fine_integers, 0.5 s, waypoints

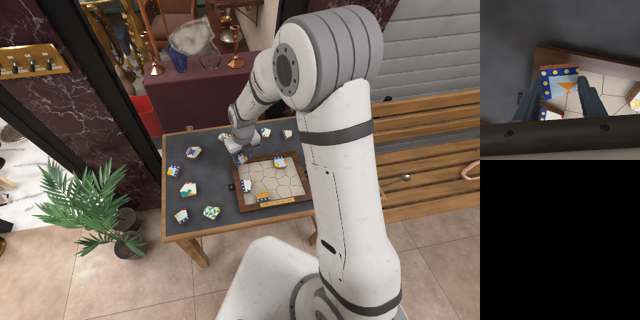R 391 373 71, 0 0 -100, 80 -60 0, 42. Base. Head 26 57. Camera -13 181 739, 49 24 -84, 44 -90 0
39082,37288,7094,-28051,-14099,-86,4209,0,0,0,4601,9881

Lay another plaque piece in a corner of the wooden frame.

43038,31158,7116,-31280,-2604,-88,3629,13,0,0,4571,9885
